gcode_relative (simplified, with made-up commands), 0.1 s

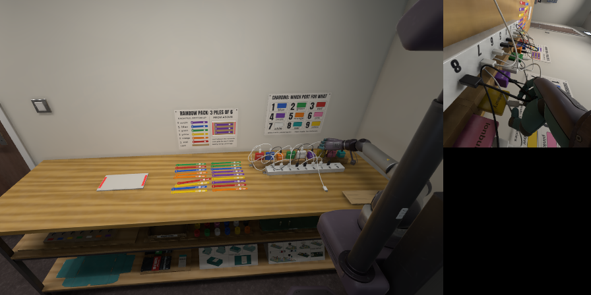R 776 -131 123, 86 11 -49, -8 99 8, 9, tips 18 29 107, 18 64 107, 6 43 71, -10 41 63, -22 40 56. Base. Camera -380 531 823, 85 0 -52, 0 -100 0

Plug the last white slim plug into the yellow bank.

G91 G1 X0.9 Y-1.0 Z2.1 A-1.4 B-1.3 C0.0 S8.6
M100 (middle) 0.0 -0.3 2.7
